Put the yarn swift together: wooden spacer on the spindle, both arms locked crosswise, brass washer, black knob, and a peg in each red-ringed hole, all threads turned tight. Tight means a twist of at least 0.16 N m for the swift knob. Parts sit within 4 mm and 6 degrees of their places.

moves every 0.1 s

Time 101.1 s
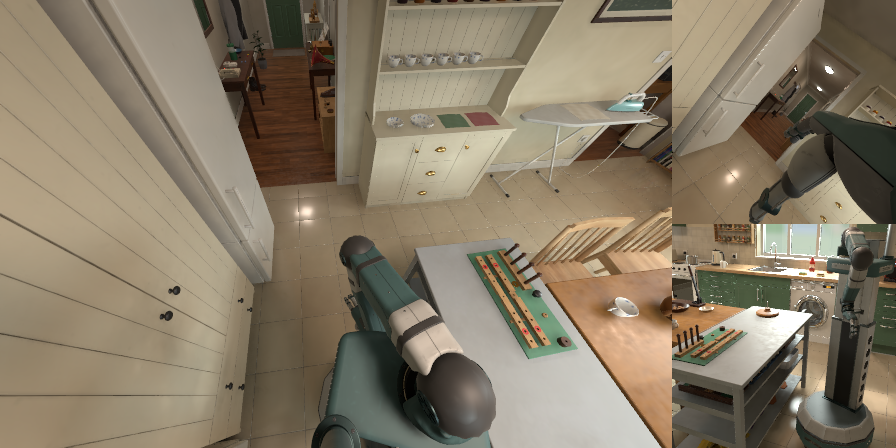C553 R511731315479588542469453582096t515488623i521606624m504606625e514634329 E512553

B517498413
B518498413
B518498412
B518498412
B517498413
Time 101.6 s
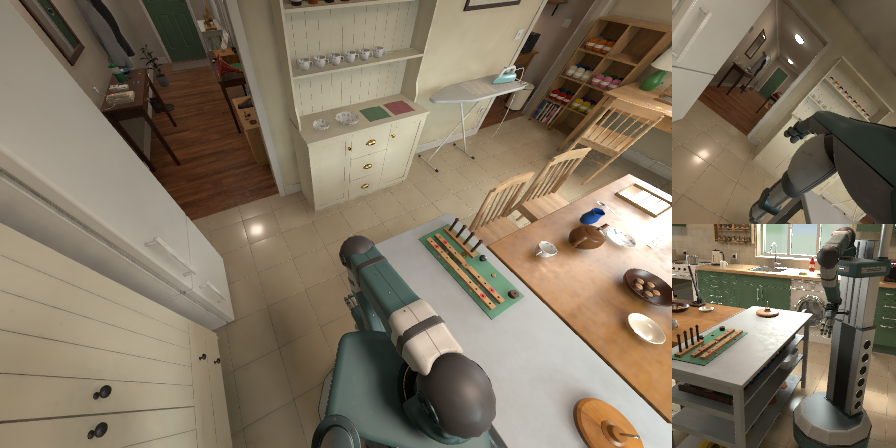C553 R511731315479588542469453582096t515488623i521606624m504606625e510634327 E512553

B517498414
B517498416
B517498418
B516498421
B515498423
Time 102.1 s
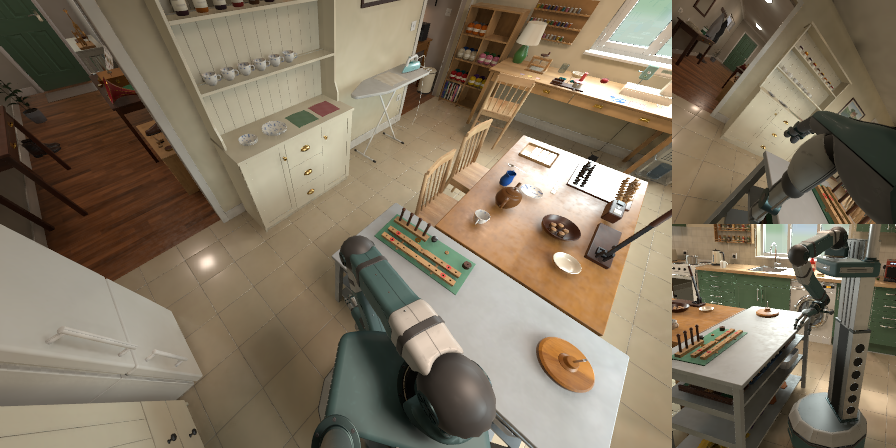C553 R511731315479588542469453582096t515488623i521606624m504606625e510634328 E512553

B514498427
B514498430
B513498434
B513499438
B512499443
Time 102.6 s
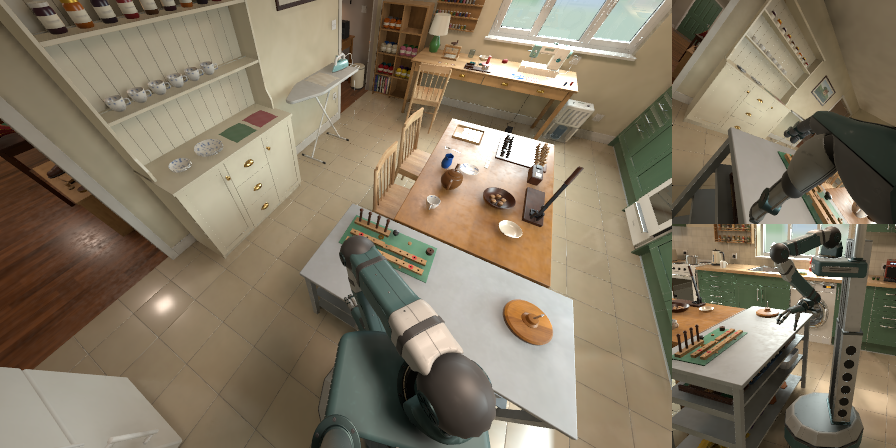C553 R511731315479588542469453582096t515488623i521606624m504606625e512634329 E512553

B510499448
B509499451
B508499456
B507499463
R500500500 B506499469
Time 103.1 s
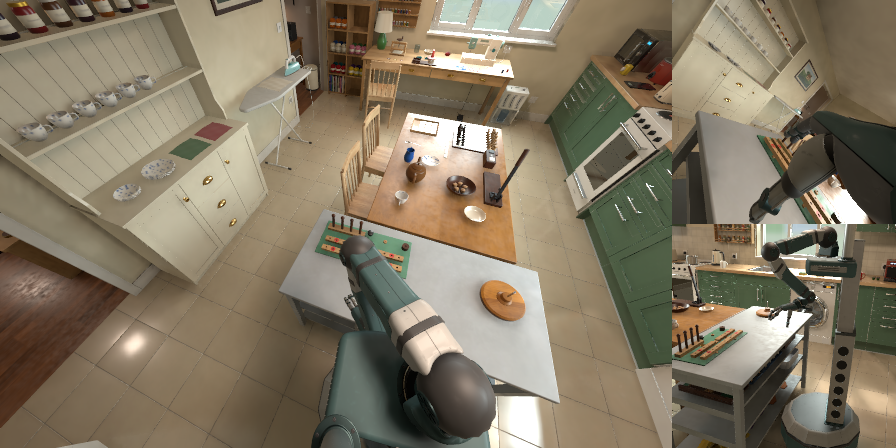C553 R511731315478588542469453582096t515488623i521606624m504606625e511634328 E512553

B505499474
B503499480
B502499487
B501499492
hold
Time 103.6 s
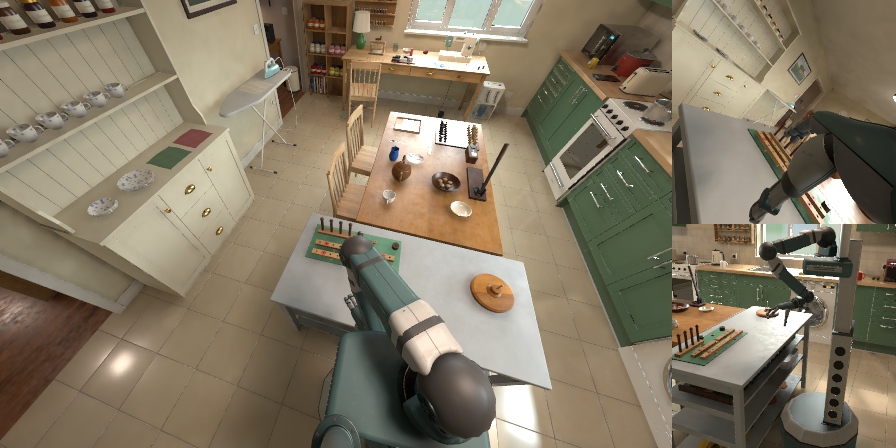C553 R511730315478588542469453582096t515488623i521606624m504606625e510634328 E512553

R500500500
hold
hold
B500500500
E490501
E464505
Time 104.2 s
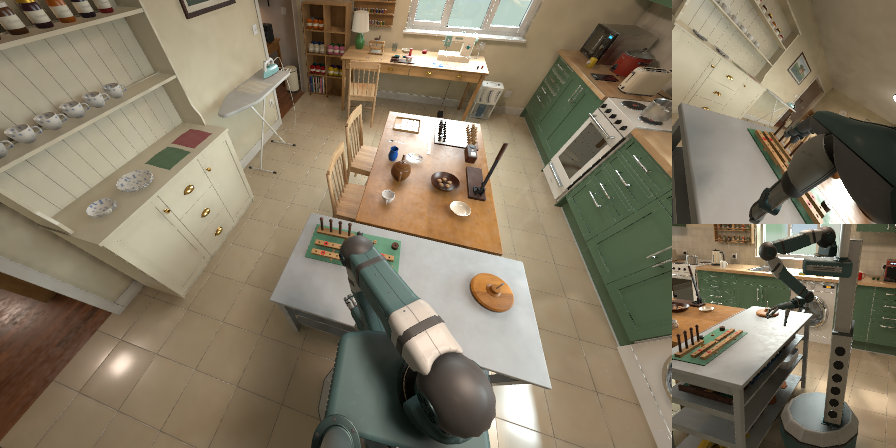C553 R511731315478588542468453582096t515488623i521606624m504606625e510634328 E512553

E430509
E401513
E389514
E398513
E427509
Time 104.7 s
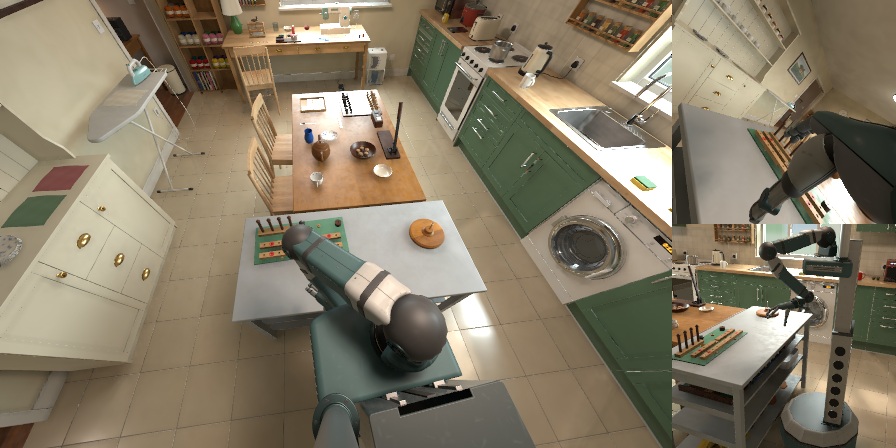C556 R472729314462588528435453560096t515488623i521606624m504606625e466633325 E486556

hold
hold
hold
hold
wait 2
R500500502500501500500t500501500i500499500m500499500
